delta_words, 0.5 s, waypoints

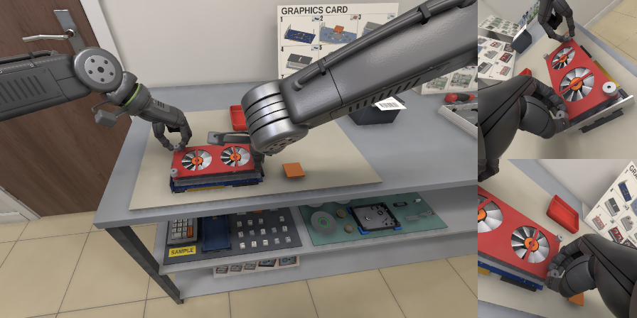R 42 321 312, 0 100 -1, 11 1 99, 8, tips 14 29 104, 20 48 105, 5 50 105, -8 34 52, -17 33 47. L -146 321 365, -2 100 -1, -96 -2 -28, 8, tips 13 -29 104, 20 -48 105, 6 -50 105, -8 -34 52, -18 -33 47. Base. Camera 386, 0 71 71, 100 0 0

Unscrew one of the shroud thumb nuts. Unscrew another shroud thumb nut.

R right 1 up 1 away 1 ccw 67 tipleft 1 close 8t500512496i498493498m500493497r499500497l500500497 L right 1 up 1 tipaway 1 ccw 67 tipright 1 close 8t501488496i498507498m499507497r500500497l500499497 B500500500
